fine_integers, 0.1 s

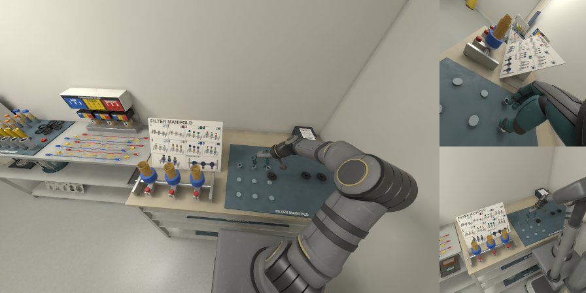R 485 16 943, 0 1 -100, 40 92 0, 28, tips 13 19 104, 18 60 106, 4 60 105. Base. Camera 19 167 1550, 68 8 -73, 11 -99 0
48531,1646,94334,-6434,-30727,-79,2811,1250,1900,10441,1776,5989,10559,352,5953,10492,0,0,0

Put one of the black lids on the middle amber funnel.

49596,-3444,90405,-5897,-30835,-75,2835,1260,1873,10444,1773,5996,10557,356,5961,10488,4,-5,0
